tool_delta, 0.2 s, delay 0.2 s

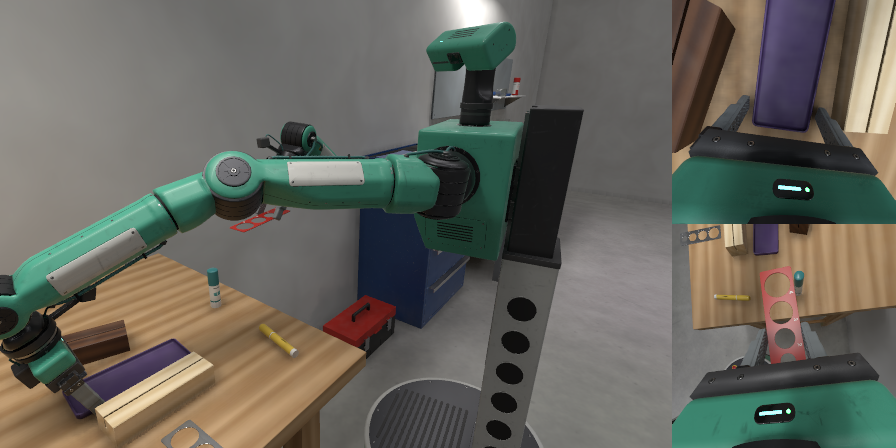R -162 298 912, -33 82 -47, -82 0 57, 49. L -412 486 524, 24 93 27, 74 1 -68, 98. Camera 505, 0 34 94, 100 -1 0

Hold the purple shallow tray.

R500500500500500500491 L499501503500500500500
